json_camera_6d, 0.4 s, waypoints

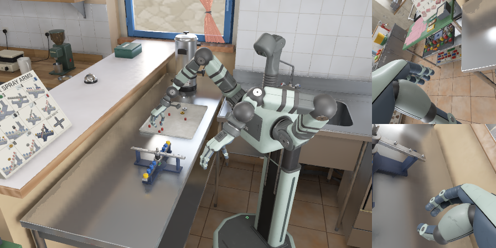R -157 2 1758, 0 88 47, -90 21 -39, 22, tips 13 22 104, 20 57 105, 5 57 105, -9 34 56. L 101 128 1106, 0 87 49, 90 -21 38, 81, tips 13 10 103, 18 -89 104, 3 -89 105, -11 -90 102. Base. Camera 1005, 0 -87 -49
{"right": {"position": [-0.157, 0.002, 1.758], "rotation": [0.444, 0.427, -0.788, -0.896, 0.208, -0.393], "gripper": 0.022, "thumb": [0.013, 0.022, 0.104], "index": [0.020, 0.057, 0.105], "middle": [0.005, 0.057, 0.105], "ring": [-0.009, 0.034, 0.056]}, "left": {"position": [0.101, 0.128, 1.106], "rotation": [-0.431, -0.440, 0.788, 0.902, -0.211, 0.375], "gripper": 0.081, "thumb": [0.013, 0.010, 0.103], "index": [0.018, -0.089, 0.104], "middle": [0.003, -0.089, 0.105], "ring": [-0.011, -0.090, 0.102]}, "base": [0.000, 0.000, 0.000]}

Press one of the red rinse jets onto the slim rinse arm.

{"right": {"position": [-0.161, -0.013, 1.835], "rotation": [0.163, 0.476, -0.864, -0.987, 0.074, -0.145], "gripper": 0.022, "thumb": [0.013, 0.022, 0.104], "index": [0.020, 0.057, 0.105], "middle": [0.005, 0.057, 0.105], "ring": [-0.008, 0.034, 0.055]}, "left": {"position": [0.101, 0.128, 1.107], "rotation": [-0.431, -0.440, 0.788, 0.902, -0.210, 0.376], "gripper": 0.081, "thumb": [0.013, 0.010, 0.103], "index": [0.018, -0.089, 0.104], "middle": [0.003, -0.089, 0.105], "ring": [-0.011, -0.090, 0.102]}, "base": [0.000, 0.000, 0.001]}
